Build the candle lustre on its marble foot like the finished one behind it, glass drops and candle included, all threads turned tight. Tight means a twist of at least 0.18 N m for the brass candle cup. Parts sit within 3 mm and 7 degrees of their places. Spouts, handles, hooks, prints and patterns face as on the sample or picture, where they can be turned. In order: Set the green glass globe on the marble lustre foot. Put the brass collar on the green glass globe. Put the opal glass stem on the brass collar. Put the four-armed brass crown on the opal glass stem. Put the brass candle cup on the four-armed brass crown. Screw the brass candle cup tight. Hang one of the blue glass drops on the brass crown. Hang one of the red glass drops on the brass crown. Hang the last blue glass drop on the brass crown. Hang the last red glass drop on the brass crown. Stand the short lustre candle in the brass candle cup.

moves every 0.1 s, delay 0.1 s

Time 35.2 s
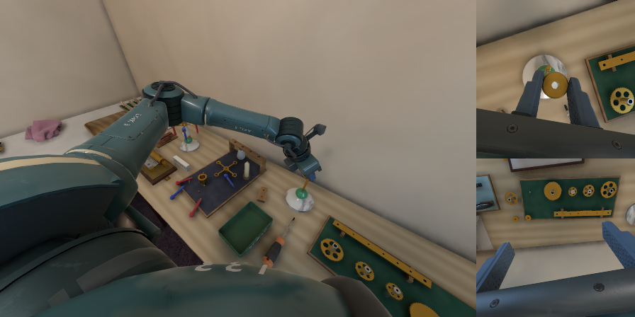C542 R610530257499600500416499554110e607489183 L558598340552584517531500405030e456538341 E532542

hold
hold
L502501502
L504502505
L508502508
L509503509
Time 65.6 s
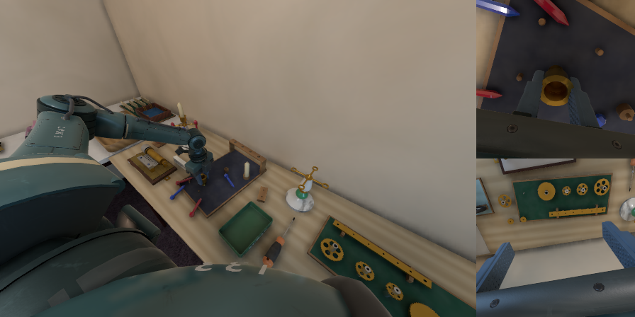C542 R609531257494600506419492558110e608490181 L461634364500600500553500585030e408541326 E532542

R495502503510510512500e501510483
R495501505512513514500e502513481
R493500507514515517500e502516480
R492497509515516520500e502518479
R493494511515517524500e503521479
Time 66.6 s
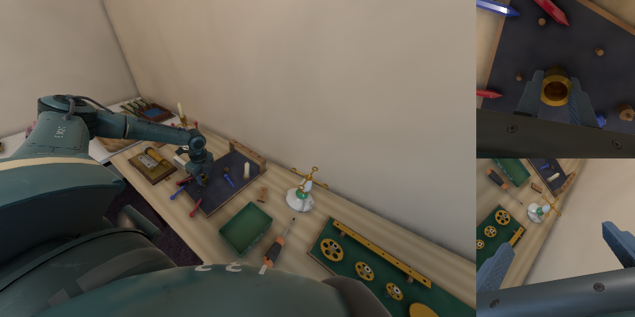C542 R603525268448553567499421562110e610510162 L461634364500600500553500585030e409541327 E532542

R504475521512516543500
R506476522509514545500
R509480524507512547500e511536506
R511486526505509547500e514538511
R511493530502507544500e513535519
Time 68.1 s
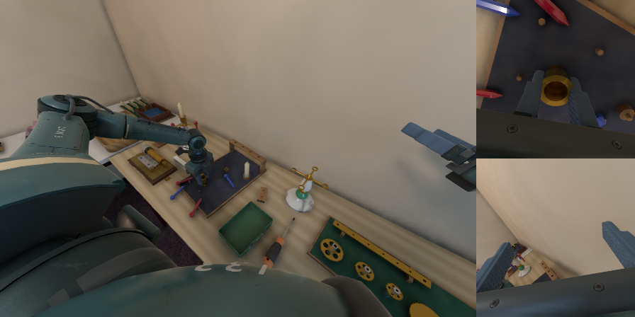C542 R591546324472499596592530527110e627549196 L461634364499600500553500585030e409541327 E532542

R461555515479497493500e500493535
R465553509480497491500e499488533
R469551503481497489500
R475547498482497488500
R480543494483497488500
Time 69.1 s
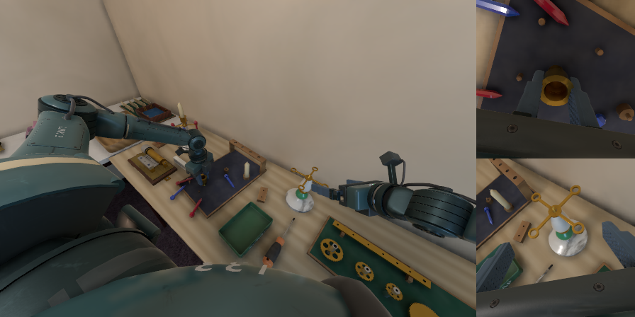C542 R567593325479564574597507521110e624538227 L461634364500600500553500585030e409540327 E532542

R501514493494499493500e497493508
R500509495496499495500e497494507
R500505497497499498500e498497504
Re500499500
hold
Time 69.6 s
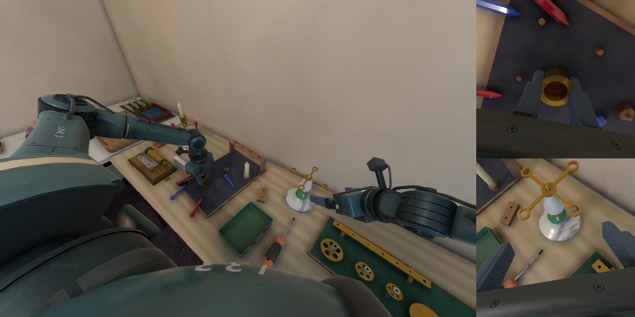C542 R567599322484572568597500523110e622534231 L461634364500600500553500585030e409540327 E532542

R500500500
hold
R500502501 L500499500
R499508504 L500495500
R498516507500501500460 L502490500500498500500
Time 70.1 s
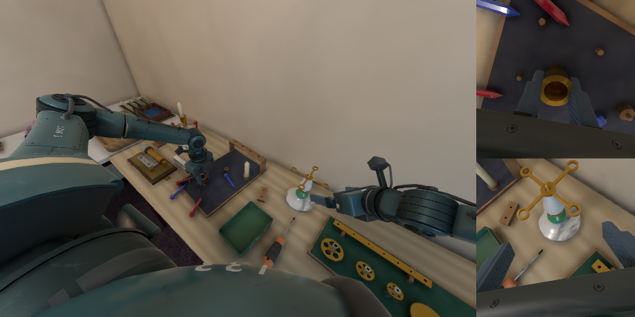C542 R567599322484572568597500523110e622534231 L461633364499600500553500585030e408540327 E532542

R497527512500501500460 L506482500500492500500
R496537517500500500460 L512474498500484500500
R495540518500500500460 L520471496500474500500
R496537516501500500460 L527472495500466500500
R497527511501500500465 L532474494500462500500
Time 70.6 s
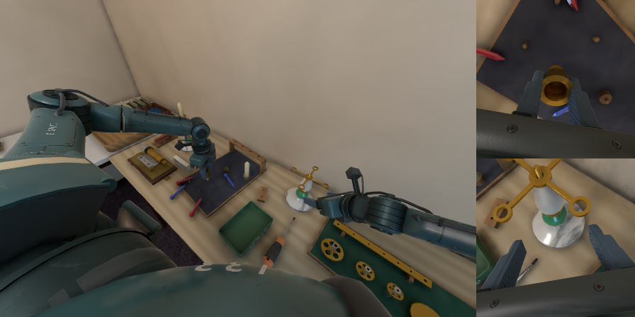C542 R565616330485572567598500522074e618545239 L468621363500600500526500597030e408538326 E532542

R499517507 L535476493500461500500
R499507503 L536478493500460499500e521491512
L537480493500460499500e525490513
L538482493500460500500e528490513
L539483493500460500500
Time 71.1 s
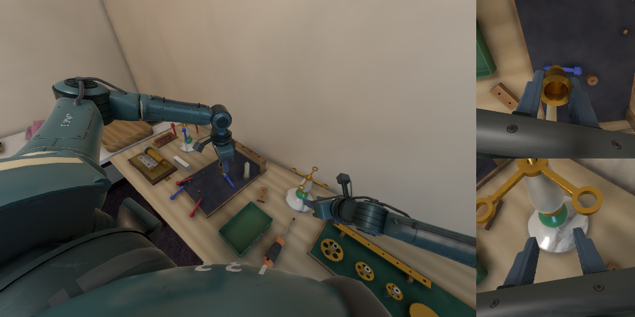C542 R564623332484572568597500522044e615552242 L487610359500600500455500589030e418534332 E532542

L539483493500460499500
L539484493500460499500
R500500500 L540486492500460500500
L541487492500460500500e535489507
L540487493500461500500
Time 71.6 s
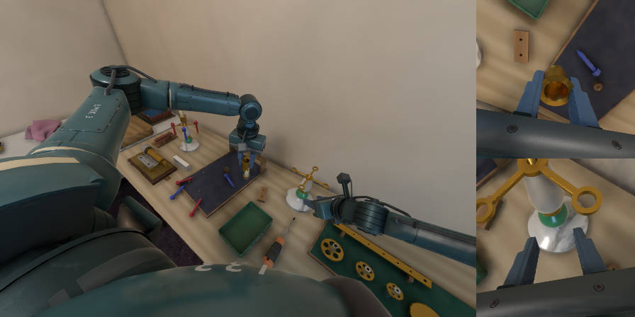C542 R564622332485572568598500522044e615551242 L508601355500600499406500535030e435530338 E532542

L540487493500460499500
L540489492500460499500
L541491492500460500500
L541492492500461500500e541493498
L542493492500461500500e541492495
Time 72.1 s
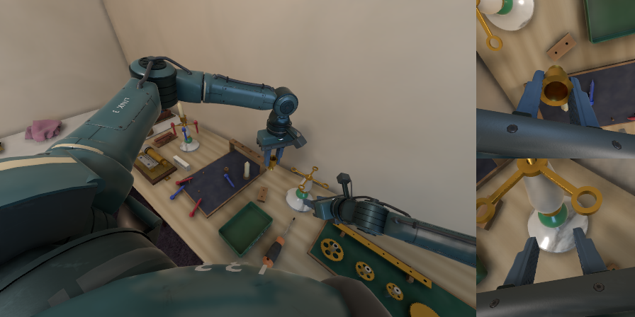C542 R564623332485572568598500522044e615551242 L530595351500600499407500463030e455527340 E532542

L541494492500462500500
L541496492501466500500
L539498493501475499500
L534500493500484499500
L524501495500492500500
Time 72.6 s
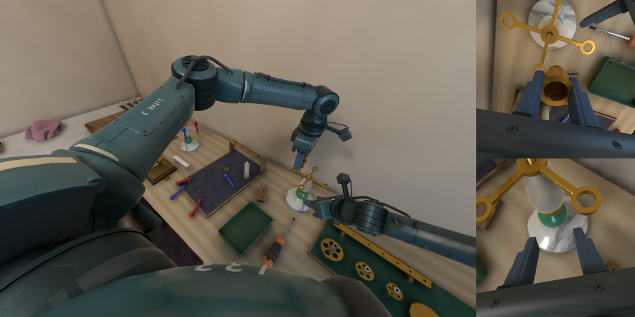C542 R564623332485572568598500522044e615551242 L552593347501600500443500418030e477525336 E532542

L515501497
L507500499
hold
hold
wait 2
R500503502 L502500499
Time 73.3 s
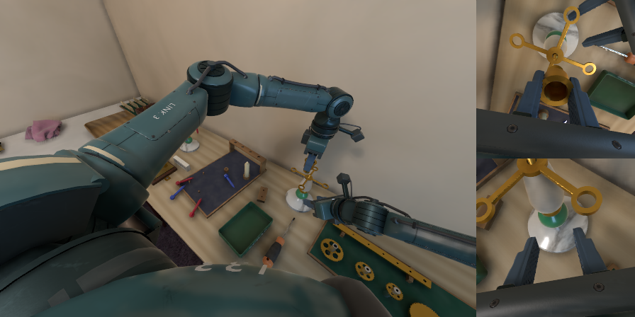C542 R564623332485572568597500522044e615551242 L558594346500600500447500415030e484527333 E532542

R499507504 L505501499
R498513507 L508503498
R498517509 L508504497
R498518509499500500500 L506505498
R498516508 L503505499
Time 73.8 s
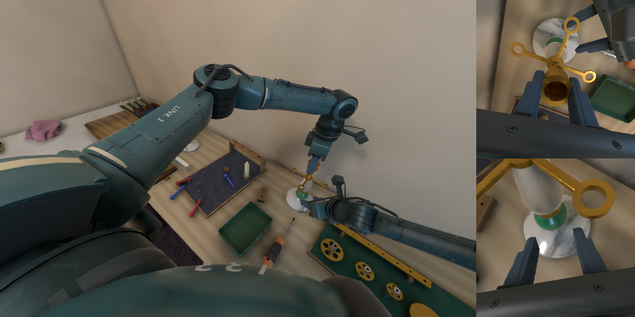C542 R564629336484572568597500522044e613555245 L561595345500600500447500415030e487528332 E532542

R498515506 L501505499
R498513504 L500505500
R500509503 L500505500
R500507502
R500506501 L500501500
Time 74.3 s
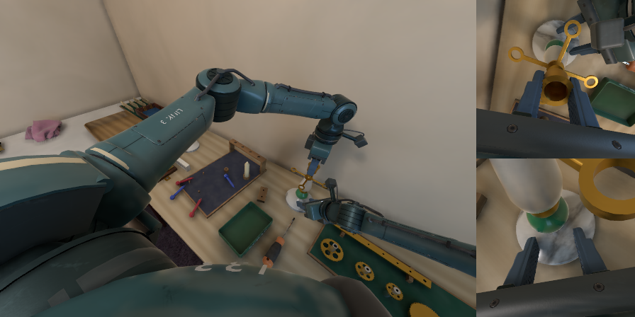C542 R563635339485572567598500522044e609559248 L561598345500600500447500415030e488530332 E532542

R500506500
R500507500
R500508500
hold
L500501501499500500500
hold
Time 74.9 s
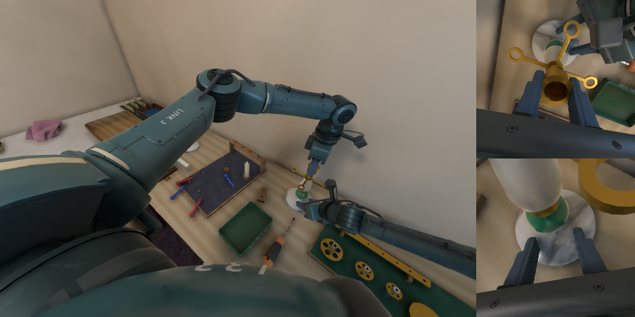C542 R563636339484571568597500522044e609560248 L561598345501600500447500415030e488530332 E532542

hold
L500500501
hold
L500500502
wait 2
L500502501e500496499
L500504501
